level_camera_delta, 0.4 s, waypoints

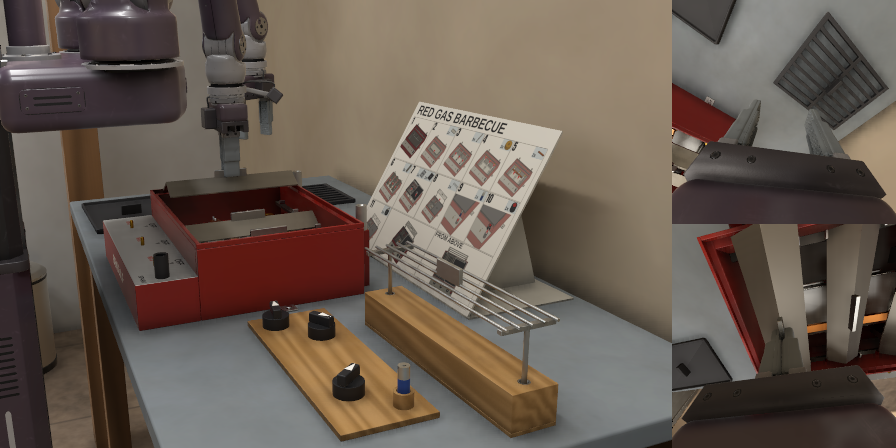R -198 281 1392, 0 100 0, 39 0 -92, 5. L -183 256 1686, 1 100 0, 63 0 78, 64. Base. Camera 439, 0 27 96, 100 2 0

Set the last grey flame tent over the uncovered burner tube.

R498502498500500500495 L500500500500500500500 B500500500
